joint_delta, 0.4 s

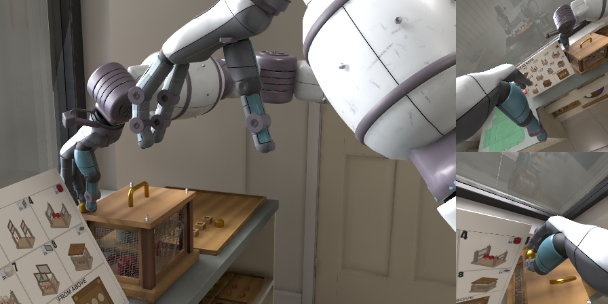R joints 124 -4 -92 65 62 -96 97, 838 226 192, -3 1 -100, 87 -49 -3, 27, tips 21 34 153, 34 82 155, 9 82 154. L joints 12 79 65 120 90 -103 19, 459 546 410, 0 1 -100, -100 2 0, 119, tips 21 14 152, 30 -130 154, 6 -130 154. Torso joints 426. Base. Camera 230 1171 543, 30 -93 -23, -95 -31 0

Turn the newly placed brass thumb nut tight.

R488581512591506678232492t500505500i500494500m500496500 L498498497501497502499500 T503 B500500500
